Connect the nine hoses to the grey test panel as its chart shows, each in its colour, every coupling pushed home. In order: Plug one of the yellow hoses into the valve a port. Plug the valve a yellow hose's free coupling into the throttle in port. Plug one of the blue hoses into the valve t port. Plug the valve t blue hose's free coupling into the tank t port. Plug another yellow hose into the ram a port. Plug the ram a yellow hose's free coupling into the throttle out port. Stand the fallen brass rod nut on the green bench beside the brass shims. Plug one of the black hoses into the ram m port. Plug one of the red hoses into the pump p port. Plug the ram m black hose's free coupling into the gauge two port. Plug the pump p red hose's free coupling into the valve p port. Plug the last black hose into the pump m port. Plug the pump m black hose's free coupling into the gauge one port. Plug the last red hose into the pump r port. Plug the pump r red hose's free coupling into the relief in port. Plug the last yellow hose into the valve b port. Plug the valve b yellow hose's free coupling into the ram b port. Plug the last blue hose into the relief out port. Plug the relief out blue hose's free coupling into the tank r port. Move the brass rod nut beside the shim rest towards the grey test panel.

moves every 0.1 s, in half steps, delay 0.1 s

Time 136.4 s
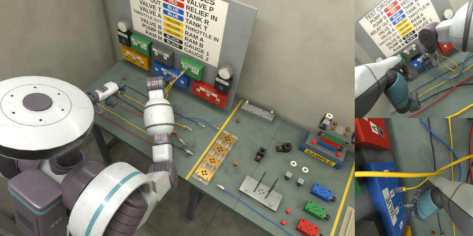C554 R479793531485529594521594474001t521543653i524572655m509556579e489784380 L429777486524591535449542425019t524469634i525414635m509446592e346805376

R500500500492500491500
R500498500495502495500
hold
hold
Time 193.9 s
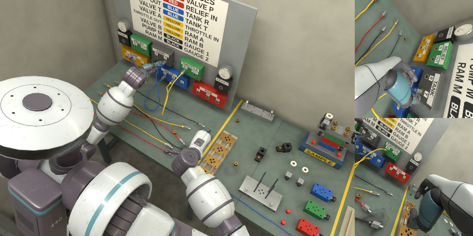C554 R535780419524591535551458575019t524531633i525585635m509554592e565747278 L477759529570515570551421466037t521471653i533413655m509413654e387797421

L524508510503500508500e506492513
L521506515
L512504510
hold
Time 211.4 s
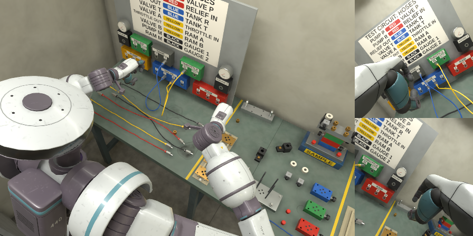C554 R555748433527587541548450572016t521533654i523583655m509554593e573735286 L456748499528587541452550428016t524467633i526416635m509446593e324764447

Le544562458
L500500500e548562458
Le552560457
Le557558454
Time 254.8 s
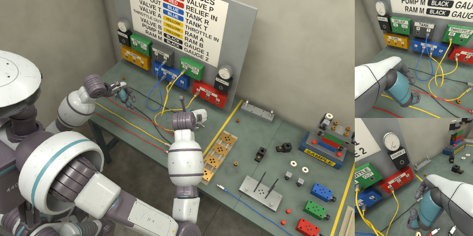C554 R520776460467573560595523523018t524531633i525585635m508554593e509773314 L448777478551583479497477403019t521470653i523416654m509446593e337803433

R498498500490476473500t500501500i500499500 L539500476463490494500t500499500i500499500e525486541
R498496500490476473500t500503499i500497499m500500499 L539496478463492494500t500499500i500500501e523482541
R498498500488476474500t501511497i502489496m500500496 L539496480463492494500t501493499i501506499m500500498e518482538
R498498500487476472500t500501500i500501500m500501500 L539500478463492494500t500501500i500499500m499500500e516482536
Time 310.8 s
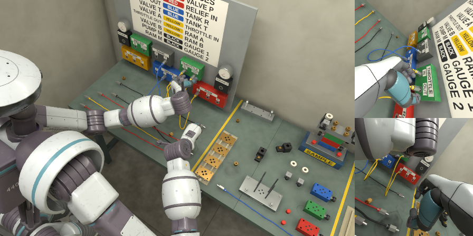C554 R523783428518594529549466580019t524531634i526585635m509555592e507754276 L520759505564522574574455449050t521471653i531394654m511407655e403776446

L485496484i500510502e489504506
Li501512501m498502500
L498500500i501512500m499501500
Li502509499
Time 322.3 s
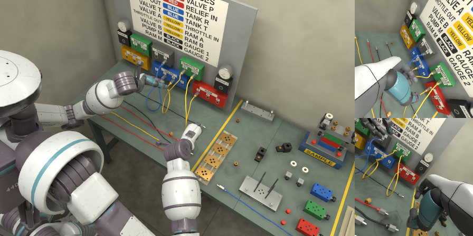C554 R524783427518594529550466580019t524531634i526585635m509555592e507754276 L486747482585551513542449425030t521468653i533417655m509417655e370784460

L473490472474528502500e463474548
L468498467472530502500e468490525
L467500461472530504500e470496517
L469504458474528504500e463490524
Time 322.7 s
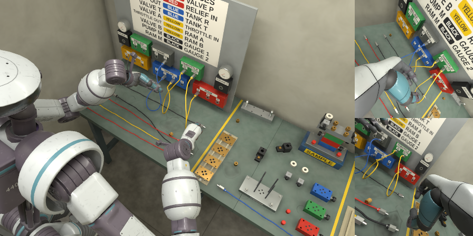C554 R524783427518594529550466580019t524531634i526585635m509555592e507754276 L481746476584552489529437428030t521468653i533417655m509417655e363780469

L472514462474528504500e447482535
L473530468472530504500e433480537
L478556477472528502500e431500513
L485582484474526502500
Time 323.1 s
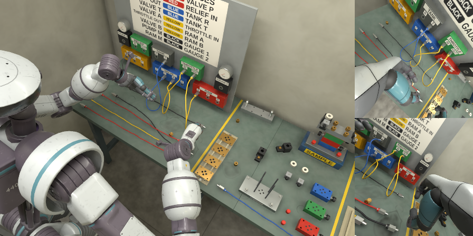C554 R524783427518594529550466580019t524531634i526585635m509555592e507754276 L474750465577549459515423438030t521468653i533417655m509417655e353777474

L492600491478524503500
L500600498482520503500
L500582502488512502500
L501558504492508499500
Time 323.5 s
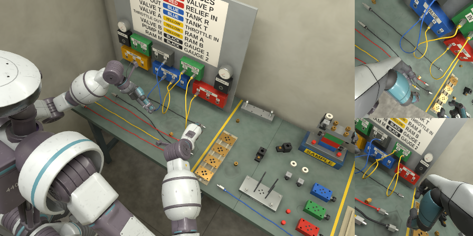C554 R524783427518594529550466580019t524531634i526585635m509555592e507754276 L472767462569543441508415447030t521468653i533417655m509417655e341783469

L500528502
L498510500
hold
hold
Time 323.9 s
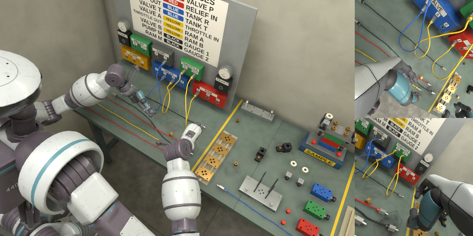C554 R524783427518594529550466580019t524531634i526585635m509555592e507754276 L472775463567540437505413450030t521468653i533417655m509417655e338785467

hold
Lt500505501i500493502m499504497
Lt500518502i497478503m498519483
Lt500534501i494465501m498526463
Lt500538498i490464497m500523452
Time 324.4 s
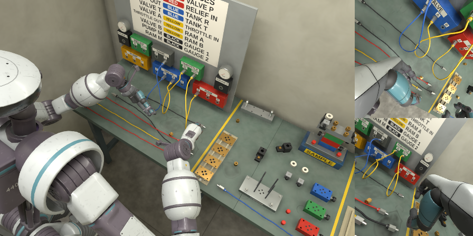C554 R524783427518594529550466580019t524531634i526585635m509555592e507754276 L472775463567540437506413450042t521479655i532402658m508430643e338785467

Lt501529496i493476495m501510462
Li494489497m501501479
Lm501500490
Lm500500495
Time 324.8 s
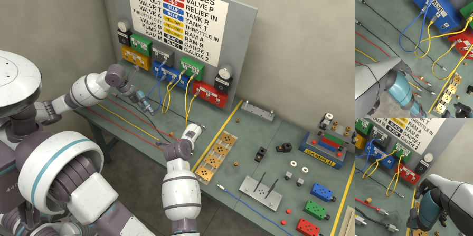C554 R524783427518594529550466580019t524531634i526585635m509555592e507754276 L472775463567540437506413450085t522513652i522370653m508446597e338785467

R501502504t500501500i500498500 Lt500494501i500501500
R507504519496500503500t500501499 L502500500t500490502i500503501
R517510540491500506500t500505498i500495498m500500498 L504500499500502500500t500488501i500505501
R526516561485500508500t499500500i500499500m500500501e515552591 L504500499t499488500i499507500
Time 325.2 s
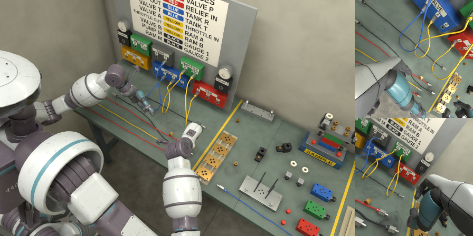C554 R525784430517595527550468580017t525532633i526583635m509555592e508755278 L472775462567540437506414450075t522506653i522376655m508446593e338785467

R532520576482500511500t500500501i500501500e491590621 Lt499489500i499509500
R532522586480500513500t500499501e487592644 Lt500489500i500510500
R533524592480500513500e505556645 Lt500489500i500510500
R533532592482500511500 Lt500489500i500510500
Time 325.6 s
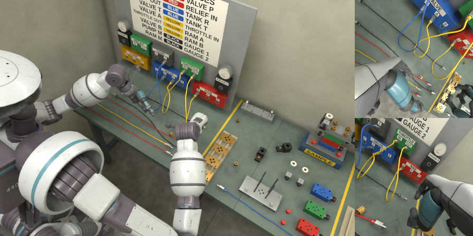C554 R531789446508599514552484584016t524533633i526583635m509555593e508769302 L473775462566541437505414450055t521492653i521388655m508446593e339785467

R534542586485500508500 Lt500489500i500510500
R528558572489500506500 Lt500490500i500510500
R524564559494502503500 Lt500491500i500511500
R517556542 Lt500492500i501511500
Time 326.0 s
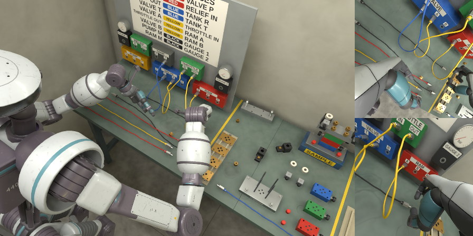C554 R536798462502600503552496585016t524533633i526584635m509555593e510774327 L473775463566541437505414450038t521480653i521399655m508446593e339785467

R511542529 Lt500492500i501511500
R506526513 Lt500492500i501511500
R502510502502500500500 Lt501495499i501508499m500500499
Lt500502500i500501500m500499500
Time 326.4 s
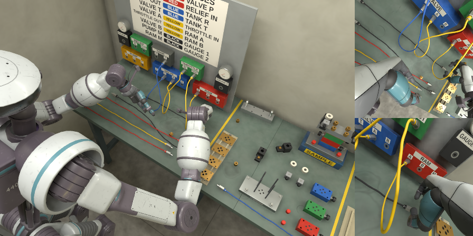C554 R539807469502600502553497585016t524533633i526584635m509555593e508777334 L473775462566540437505414450019t521469653i523414655m508446593e339785467

Lt499500500i500502500
Lt500495499i500506499
Lt502479495i503521494m500500497
Rt500499501i499502503 Lt504466489i506533488m500501496
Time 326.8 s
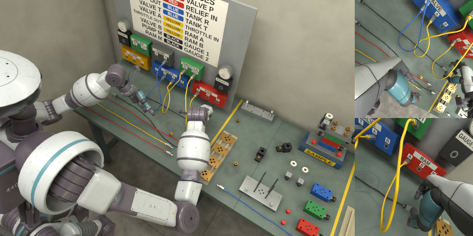C554 R539807468502600503553497585016t524533633i526584635m509555593e508777333 L473775462566540437505413450017t521469653i523417655m508445593e339785467

Rt500492510i497511512 Lt504467487i506530487m500500496
Rt501481518i496527519 Lt502478491i503517492m501500496
Rt499465517i497536514 Lt502481491i503515492m501500496
Rt500466509i499531504 Lm501500496
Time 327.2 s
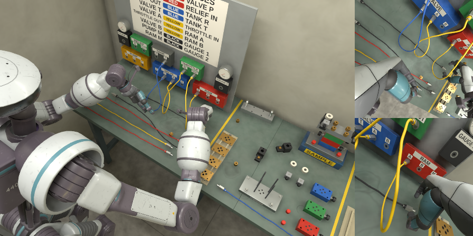C554 R539807468502600503553497585040t525519648i522605652m509555593e508777333 L473775462566540437505413450000t522449648i527435649m509445587e339785467

Rt498474501i500514499 Lt502483491i502515492m500500496
Rt497488499i500506499 Lt502484491i502515492m500500496
Rt497495499i500503500 Lt502485491i502514492m500500496
Rt499498499 Lt502486492m500500497
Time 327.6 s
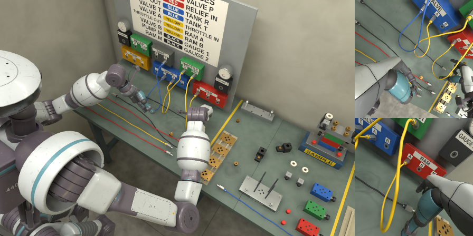C554 R539807468502600503553497585082t523488652i521627653m509555593e508777333 L473775462566540437505413450000t523448647i529435649m509445583e339785467

Rt500499500 Lt498518505i495479507m499500508
R502486500t500504501i500498501 L491500506t497521505i493476507
R505464495t500508501i500495501 L478500516
R498452490501492494500t500510501i500492501 L460500529t499511502i497493501m500500506
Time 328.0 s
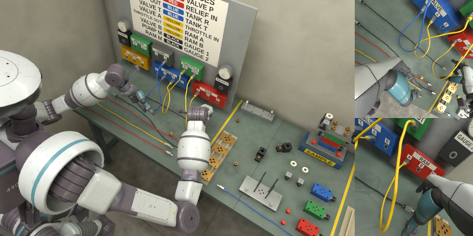C554 R539805468502600503553496585082t521488652i521627654m509555593e508776333 L471775463566540437505413450013t521464651i525416655m508446588e338785467

R483456484500482488500t500511501i500490501 L444500539t500504501i499500500
R469470483501476484500t500509501i500490500 L434500543t500501501i499502500
R463486484503474481500i500490500 L434498545t500499501e433482515
R459498484501472480500t500503498i500490500 L446500539t500498501
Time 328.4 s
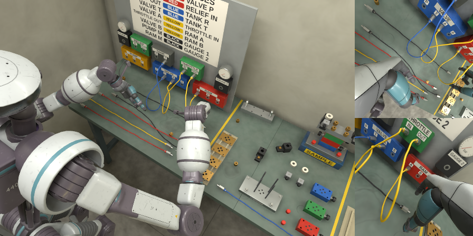C554 R536797466509599505543492590063t521501655i522615655m509555593e511773329 L461775470566540437505413450020t521471652i524414656m508446593e327783468

R461500484501472480500t500505499i500490500 L462500528
R461500484501472482500t500508500i500489500 L480500515
R461502484501472482500t500510500i500489500 L493502505t500499500
R461500484503472481500t500511500i500489500
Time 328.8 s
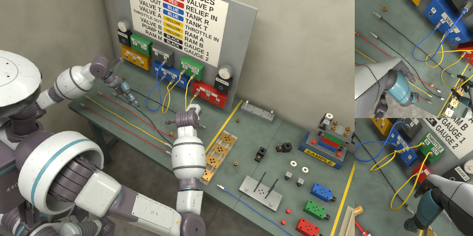C554 R527796462525596510519485597049t521508653i522600655m509555593e513771320 L452775476566540437505413450018t521469653i523414656m508446593e318781470

R459502484503470481500t500510500i501489500 L500500500t500499500
R461500484503472479500t500510500i500495500
R461502484501472482500t500510500i501495500
R461502484501472482500t500510500i500497500
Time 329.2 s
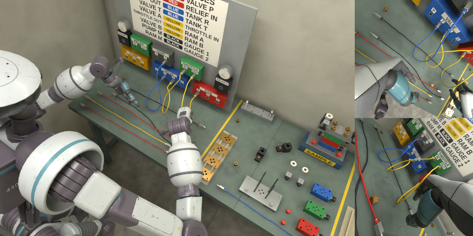C554 R519796459536591519495482598031t521521653i522590655m509555593e514767312 L452775477566540437505413450017t521468653i523414656m508446593e318781470

R461500484501472482500t500500499i500495500m500500499
R461502482501472482500t500505499i501489498m500500497
R461500484503472481500t500501500i500499500m500499500
R461502484503472481500t500503500i500503500m500500501
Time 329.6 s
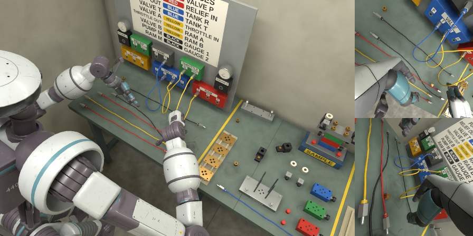C554 R511796455544585528472483595020t521527653i523581654m509555591e516762305 L452775477566540437505413450017t521468653i523414656m508446593e318781470

R463502484501472480500i500499500m500500501
R463502482501470480500t500502500i500502500
R463500482501470482500
R463502482501472482500
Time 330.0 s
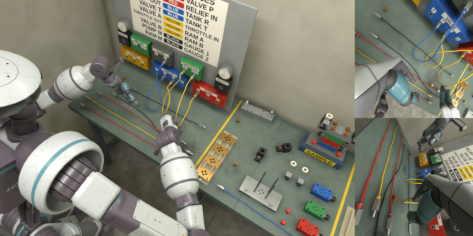C554 R503796452549577540450487586019t522529653i523584654m509554593e518756300 L452775477566540437505413450017t521468653i523414656m508446593e318781470

R463502484503472481500
R465502483503472481500
R463504484501472482500
R470520489501476484500
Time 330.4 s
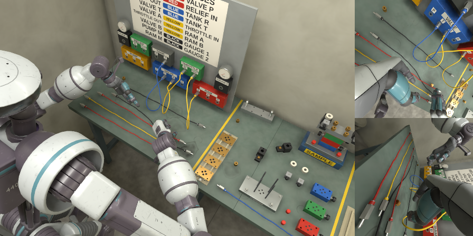C554 R495796449550569552432494573020t522530653i523586655m509554593e521750296 L452775476566540437505413450017t521468653i523414656m508446593e318781470

R481542495500480486500
R492554499501488492500
R499550504499494496500
R500536502
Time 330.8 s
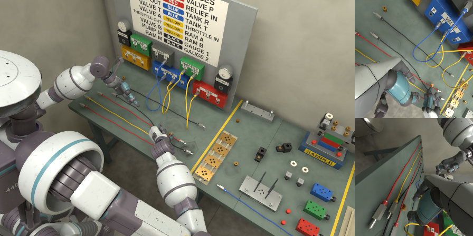C554 R491804448550564559424500565020t522530653i523586655m509554593e521749295 L452775477566540437505413450017t521468653i523414656m508446593e318781470

hold
hold
hold
hold
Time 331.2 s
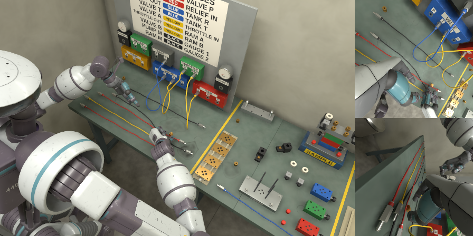C554 R491807448549564559423501564020t522530653i523586655m509554593e521751295 L452775476566540437505413450017t521468653i523414656m508446593e318781470

R502500502
R505502503
R505506507
R506506509502500502500
R505506507
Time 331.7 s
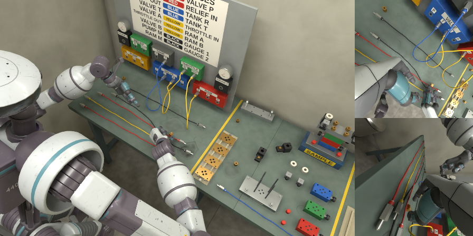C554 R492808449550564559423501564020t522530653i523586655m509554593e521751296 L452775476566540437505413450017t521468653i523414656m508446593e318781470

R507506507
R507506507
R507506507
R505508505
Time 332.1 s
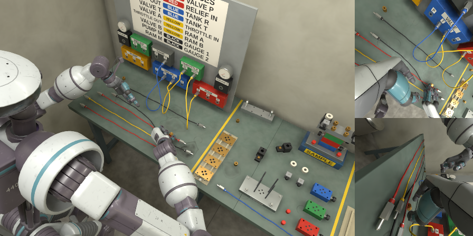C554 R494809451549564559423500564020t522530653i523586655m509554593e521751297 L452775476566540437505413450017t521468653i523414656m508446593e318781470

R505508505
R505508505
R505508505
R503510506
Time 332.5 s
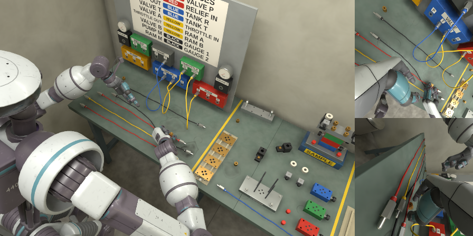C554 R495811452549564559423500564020t522530653i523586655m509554593e521752298 L452775477566540437505413450017t521468653i523414656m508446593e318781470

R503508504
hold
R500502502
hold
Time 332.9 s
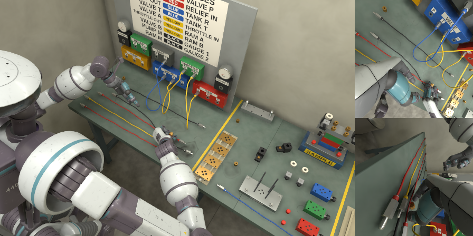C554 R495812453549564559423500564019t521530653i523586655m509554593e520753299 L452775477566540437505413450017t521468653i523414656m508446593e318781470

Rt500499501
hold
Rt500504500i500497500
Rt501506500i500496500
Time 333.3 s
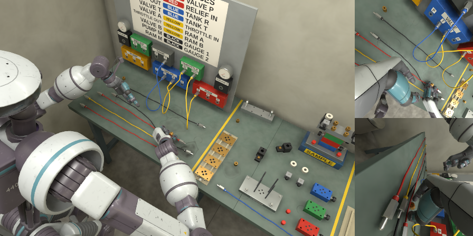C554 R495812453549564559423500564020t521530653i523586655m509554593e520753299 L452775476566540437505413450017t521468653i523414656m508446593e318781470

Rt501506500
Rt501506500i500496500
Rt501506499i500496500
Rt501506499i501496500
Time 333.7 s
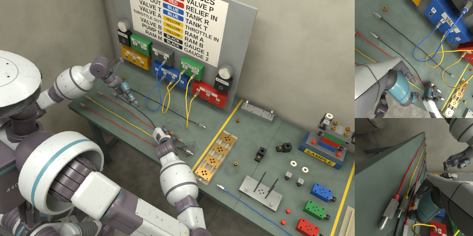C554 R495812453549564559423500564013t520534654i523582655m509554593e520753299 L452775476566540437505413450017t521468653i523414656m508446593e318781470

Rt501506499i500496500
Rt501504500i501496500
Rt501503500i500496500
Rt501504500i501496500
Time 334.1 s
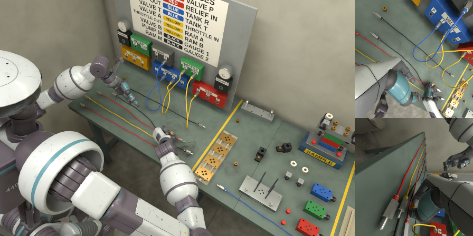C554 R495812453549564559423500564006t520539653i524577655m509554593e520753299 L452775477566540437505413450017t521468653i523414656m508446593e318781470

Rt501500500i499500500
Rt501505499i500495499
Rt502510497i502490497m500500496
Rt502516496i502485496
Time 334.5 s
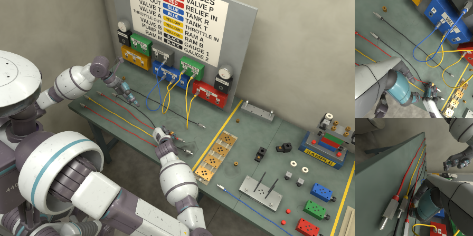C554 R495812453549564559423500564004t520540653i524575655m509554593e520753299 L452775476566540437505413450017t521468653i523414656m508446593e318781470

Rm500500496
Rm500500496
Rt503514496i503486495m500500496
Rt503515496i502485495m500500496
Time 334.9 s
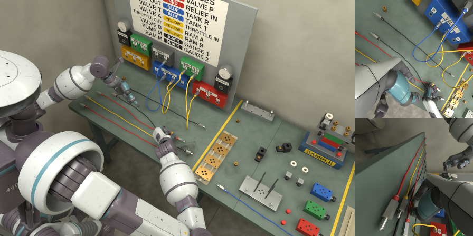C554 R495812453549564559423500564001t520542653i524574655m509555587e520753299 L452775476566540437505413450017t521468653i523414656m508446593e318781470

Rm500500496
R502490500
R502476500498500500500m500500496
R500466500
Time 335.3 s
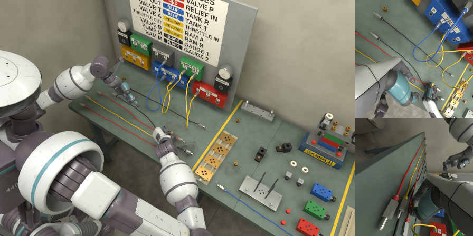C554 R495811453549564559423500564001t520542653i524573655m509555582e521753299 L452775476566540437505413450017t521468653i523414656m508446593e318781470

R498466500
R500478500m500501498
hold
hold
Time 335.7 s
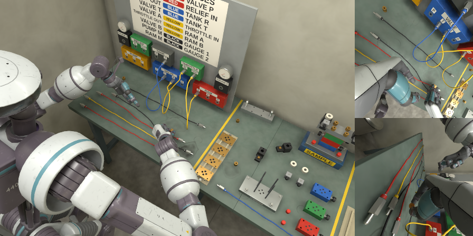C554 R495805453549564559423500564001t520543653i524574655m509555579e523749299 L452775477566540437505413450017t521468653i523414656m508446593e318781470

R502478498500502502500
R501456494501506504500
R504456489500510512500
R507470483501516520500
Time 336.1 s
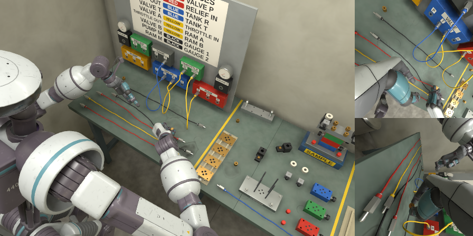C554 R496800452549565558425499566002t520543653i524574655m509556578e524748298 L452775477566540437505413450017t521468653i523414656m508446593e318781470

R513482478502520526500
R513490478502520526500
R513494480502520526500
R513494480502522526500
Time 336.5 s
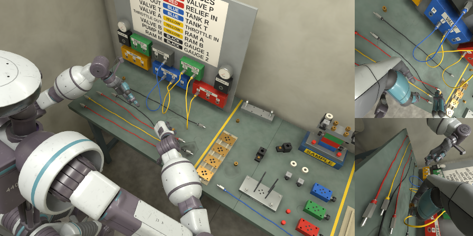C554 R498796448544573552435486575002t520543653i524574655m509556578e523745293 L452775476566540437505413450017t521468653i523414656m508446593e318781470

R513494478502522526500
R513494478502520526500
R513496478502520526500
R513496478502520524500
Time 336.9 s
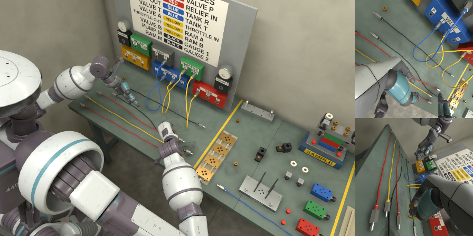C554 R500795443537581546452474584002t520543653i524574655m509556578e520745287 L452775477566540437505413450017t521468653i523414656m508446593e318781470

R513494478502522524500
R515494477502522526500
R515496477500520526500
R515496477500520526500
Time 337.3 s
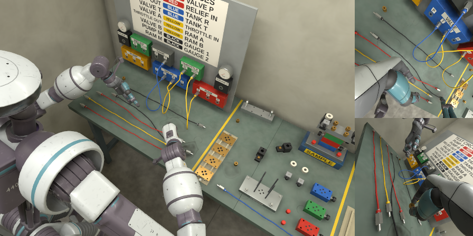C554 R503794438527587542472466589002t520543653i524574655m509556578e516745280 L452775477566540437505413450017t521468653i523414656m508446593e318781470

R513494478502522526500
R513496478502522526500
R513498478502520524500
R515500477502520524500
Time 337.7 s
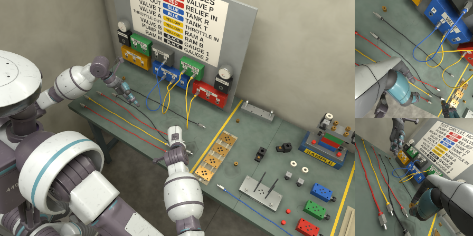C554 R505794433517590539490462592002t520543653i524574655m509556578e513745275 L452775477566540437505413450017t521468653i523414656m508446593e318781470

R514502475500520526500
R514504475500520526500
R515506477502522526500
R513508478502522526500
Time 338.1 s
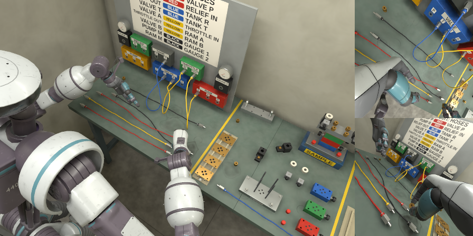C554 R508794428503592538514462591002t520543653i524574655m509556578e509745269 L452775477566540437505413450017t521468653i523414656m508446593e318781470

R512508476500520524500
R514508475500520524500
R515510477502522526500
R514510475502522526500
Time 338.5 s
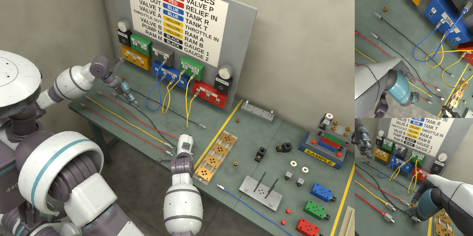C554 R510795422492592539535466587002t520543653i524574655m509556578e502748264 L452775477566540437505413450017t521468653i523414656m508446593e318781470

R512508476500520526500
R512508476500520526500
R512510476502520526500
R514510475502520524500
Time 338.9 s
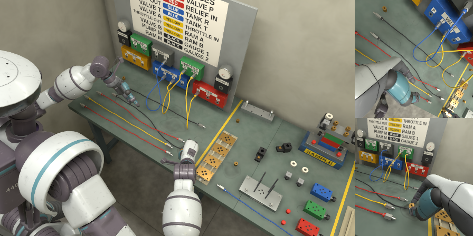C554 R513797417480588542555475580002t520543653i524574655m509556578e496750260 L452775477566540437505413450017t521468653i523414656m508446593e318781470

R514508475500522524500
R512510476500522526500
R512510476502520526500e473508486
R512512476502520526500e476504488
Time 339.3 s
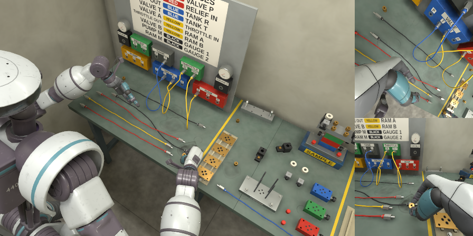C554 R515799412470583547571486570002t520543653i524574655m509556578e488754256 L452775477566540437505413450017t521468653i523414656m508446593e318781470

R511526480500518522500e472514492
R510540484499514516500
R506546489500508510500
R503540495
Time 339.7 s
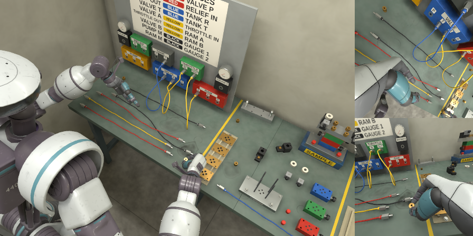C554 R517804408463578551580499560002t520543653i524574655m509556578e483756255 L452775476566540437505413450017t521468653i523414656m508446593e318780470

R500524500
hold
R500500500
hold
